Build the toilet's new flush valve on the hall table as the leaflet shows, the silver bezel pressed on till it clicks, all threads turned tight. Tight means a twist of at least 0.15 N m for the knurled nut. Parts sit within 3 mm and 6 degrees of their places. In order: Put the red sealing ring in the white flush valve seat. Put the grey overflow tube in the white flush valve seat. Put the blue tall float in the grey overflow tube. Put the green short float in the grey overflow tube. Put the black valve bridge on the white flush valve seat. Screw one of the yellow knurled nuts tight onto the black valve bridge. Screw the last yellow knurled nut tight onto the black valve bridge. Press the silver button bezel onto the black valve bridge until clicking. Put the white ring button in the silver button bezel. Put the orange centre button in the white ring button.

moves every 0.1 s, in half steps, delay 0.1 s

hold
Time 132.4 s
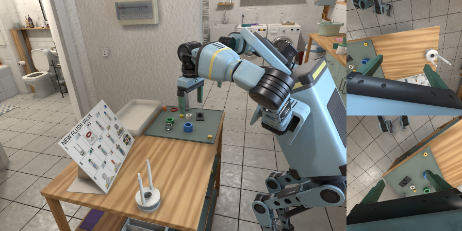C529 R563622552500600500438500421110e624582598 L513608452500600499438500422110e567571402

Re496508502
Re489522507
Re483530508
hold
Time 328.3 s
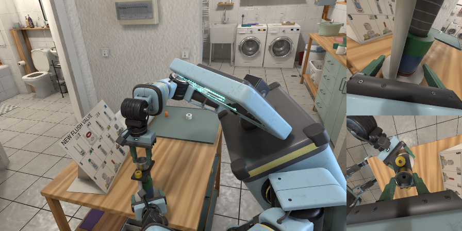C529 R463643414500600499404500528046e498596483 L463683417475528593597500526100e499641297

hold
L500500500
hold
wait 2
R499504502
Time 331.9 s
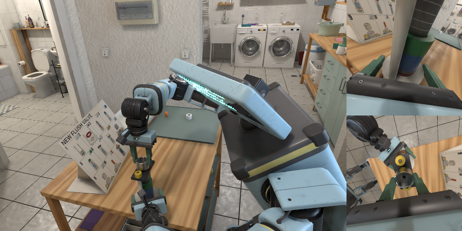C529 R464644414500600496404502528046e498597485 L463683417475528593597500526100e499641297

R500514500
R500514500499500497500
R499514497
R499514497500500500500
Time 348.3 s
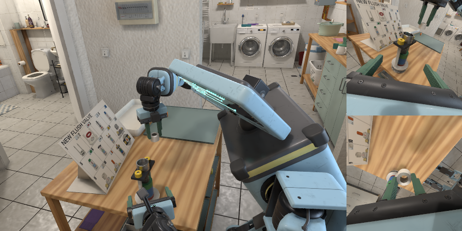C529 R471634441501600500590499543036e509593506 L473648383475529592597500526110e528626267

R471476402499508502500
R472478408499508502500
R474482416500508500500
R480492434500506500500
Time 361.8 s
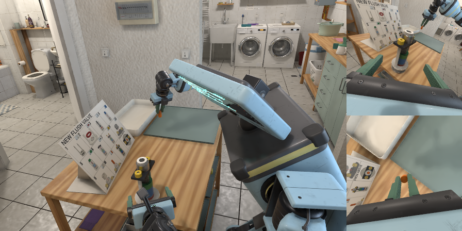C529 R471649526481594529584500554018e547612544 L473648383475529592597500526110e528626267

R492476394498498499500e446458469
R492474394
R492476394500498500500
R492476394500498500500
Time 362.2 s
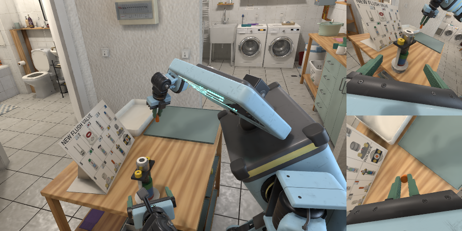C529 R469644503481594529584500555018e535604537 L473648383475529592597500526110e528626267

R491474396e441460447
R491474396498498499500e444458442
R492474394e444460435
R491474396500498500500e446464431
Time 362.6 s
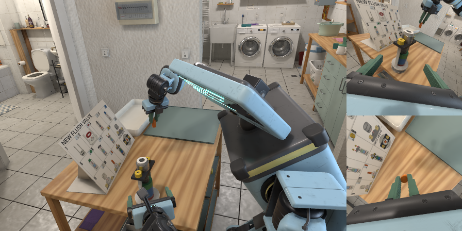C529 R467638480481594528583500556018e522595524 L473648383475529592597500526110e528626267

R493474397500498500500e451466427
R492476394e454468422
R491476396498498499500e457470417
R491474396
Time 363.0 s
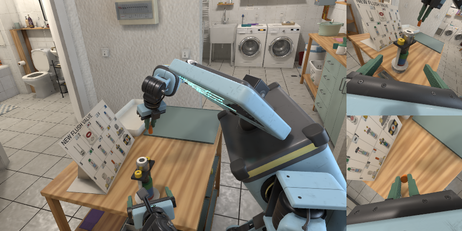C529 R466633457481594529583500556018e512588507 L473648383475529592597500526110e528626267

R491474396500498500500
R494476395
R493476397499498502500
R492476403
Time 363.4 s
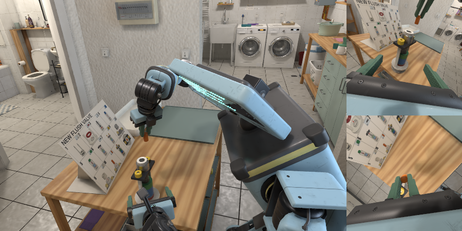C529 R464627434481594528582499557018e505584486 L473648383475529592597500526110e528626267

R492480413500498500500
R495490429500498500500
R496502446
R497518470
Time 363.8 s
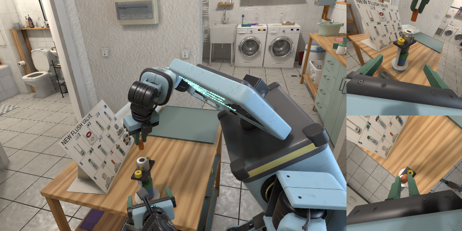C529 R463624417480594528581500558018e503583470 L473648383475529592597500526110e528626267

R499526490
R500518500
hold
hold
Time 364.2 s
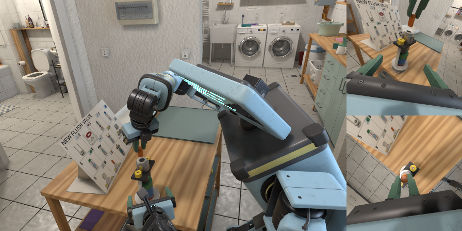C529 R462627414480594528581500558018e502584470 L473648383475529592597500526110e528626267

hold
R503504499
R504508500
R502510501
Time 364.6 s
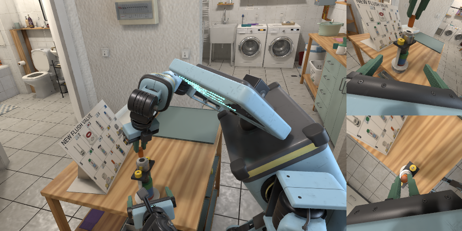C529 R463628414480594528581500559018e502584470 L473648383475529592597500526110e529626267

R500510500
R500510500
R500510500
R500510500
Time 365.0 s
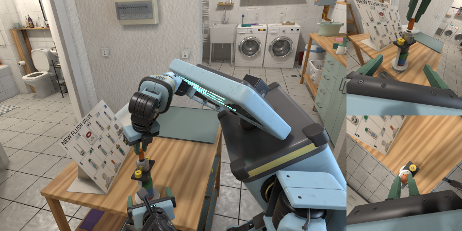C529 R463630414480594528581500558018e502585470 L473648383475529592597500526110e529626267

R500510500
R500510500
R500510500
R500510500
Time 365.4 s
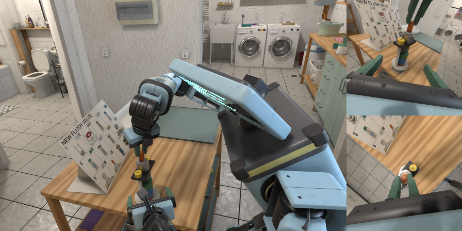C529 R463633414480594528581500559018e501586471 L473648383475529592597500526110e529626267

R500510500
R499510502
R499510502
R500510500
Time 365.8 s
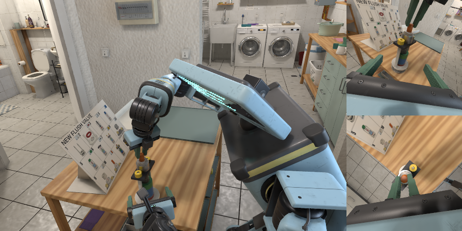C529 R463635414480594528581500558018e501587471 L473648383475529592597500526110e529626267

R500510500
R500510500e502498501
R500510500
R501510498
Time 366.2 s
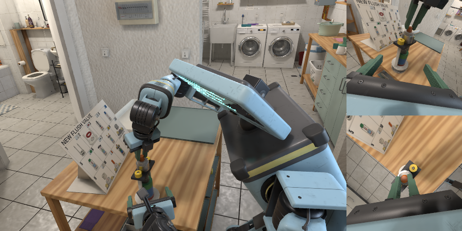C529 R463637414480594528581500558018e501587471 L473648383475529592597500526110e529626267

R500510500
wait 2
R500500500
hold
R500500500500500500526
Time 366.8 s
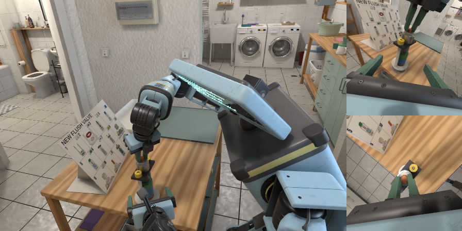C529 R463638414480594528581500558018e500588471 L473647383475529592597500526110e529626267

hold
hold
hold
R500498500
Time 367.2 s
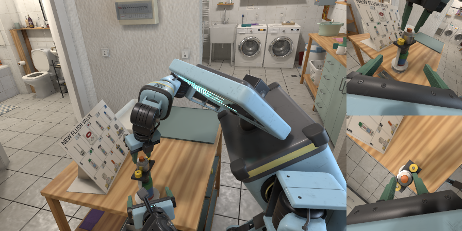C529 R463638414480594528581500558044e500588471 L473648383475529592597500526110e529626267

R500484500
R500468500
R501452503
R506446509
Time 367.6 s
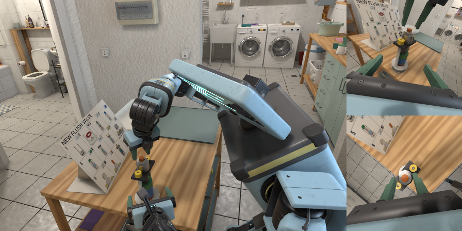C529 R463632415480594528581500558044e502585471 L473648383475529592597500526110e529626267

R519446533
R534454559
R543468571
R543484571
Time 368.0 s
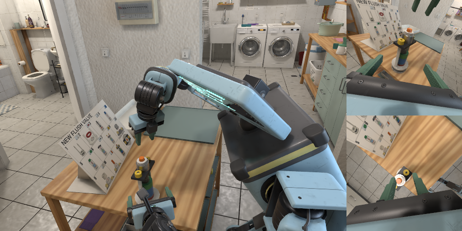C529 R469622425480594528581500558044e506581482 L473647383475529592597500526110e529626267

R536492560
R528496546
R521496534
R516496527
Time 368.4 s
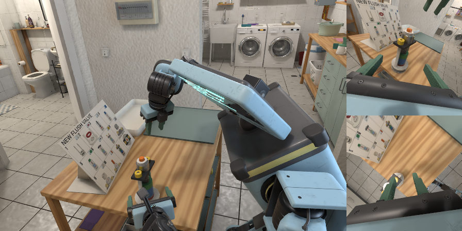C529 R476621436480594528581500559044e510580493 L473648383475529592597500526110e529626267

R509498515
hold
hold
hold
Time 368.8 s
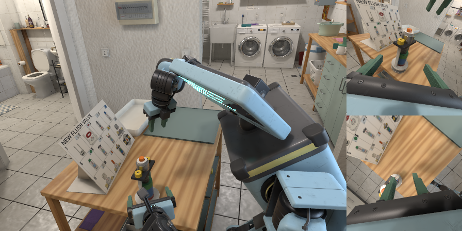C529 R477621438480594528581500558044e511580495 L473648383475529592597500526110e529626267

hold
hold
hold
hold
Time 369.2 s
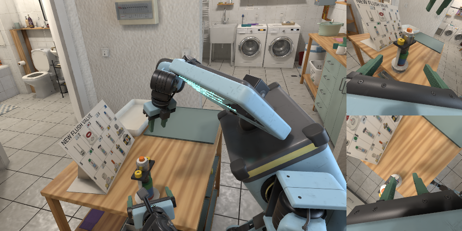C529 R477621438480594528581500558044e511580495 L473648383475529592597500526110e529626267

hold
hold
hold
hold
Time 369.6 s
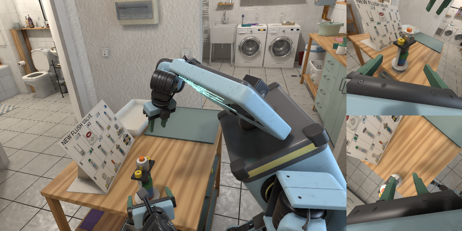C529 R477621438480594528581500558044e511580495 L473647383475529592597500526110e529626267

done
